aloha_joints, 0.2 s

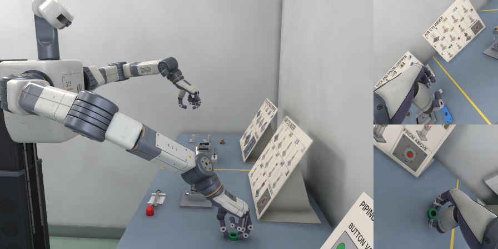R joints 86 36 -121 75 55 -34 67, 683 -246 15, 0 0 -100, 100 1 0, 25, tips 15 25 124, 24 65 126, 6 65 126, -10 40 62, -21 40 57. L joints 120 84 -113 117 81 -61 26, 501 370 271, 0 -1 -100, -98 17 0, 14, tips 18 -26 107, 18 -68 108, 6 -43 74, -10 -41 66, -21 -39 60. Torso joints 711. Base. Camera 644 -1139 517, -10 97 -20, 99 10 -1
[2.101, 1.458, -1.964, 2.038, 1.418, -1.071, 0.457, 0.15, 0.018, -0.026, 0.107, 0.018, -0.068, 0.108, 0.006, -0.043, 0.074, -0.010, -0.041, 0.066, -0.021, -0.039, 0.060, 1.500, 0.630, -2.104, 1.305, 0.958, -0.587, 1.175, 0.26, 0.015, 0.025, 0.124, 0.024, 0.065, 0.126, 0.006, 0.065, 0.126, -0.010, 0.040, 0.062, -0.021, 0.040, 0.057, 0.711, 0.000, 0.000, 0.000]

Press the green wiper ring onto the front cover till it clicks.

[2.101, 1.458, -1.964, 2.038, 1.418, -1.071, 0.457, 0.15, 0.018, -0.026, 0.107, 0.018, -0.068, 0.108, 0.006, -0.044, 0.074, -0.010, -0.041, 0.066, -0.021, -0.039, 0.059, 1.510, 0.636, -2.103, 1.316, 0.964, -0.594, 1.170, 0.11, 0.016, 0.033, 0.123, 0.024, 0.059, 0.124, 0.006, 0.060, 0.123, -0.010, 0.040, 0.059, -0.021, 0.040, 0.055, 0.711, 0.000, 0.000, 0.000]
